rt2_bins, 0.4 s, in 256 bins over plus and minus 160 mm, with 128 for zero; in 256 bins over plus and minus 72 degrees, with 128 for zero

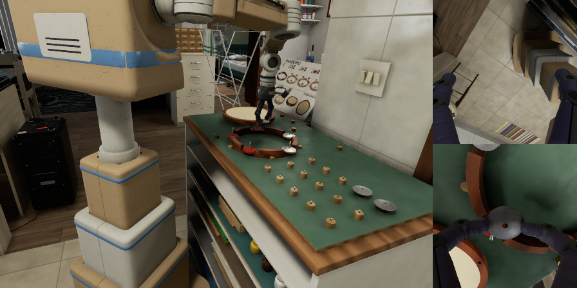R 457 -328 955, 0 0 -100, -99 13 0, 37, tips 0 -27 130, 0 26 130. L 293 341 1243, 0 0 -100, 0 -100 0, 126, tips 0 75 146, 0 -74 147. Base. Camera -533 -633 1290, 81 43 -40, 47 -88 3

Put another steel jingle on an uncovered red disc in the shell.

0 143 148 129 128 128 129 211 128 128 128 128 128 128 128 129 128 128 128 128 0 128 128 128 128 128 128 128 128 128
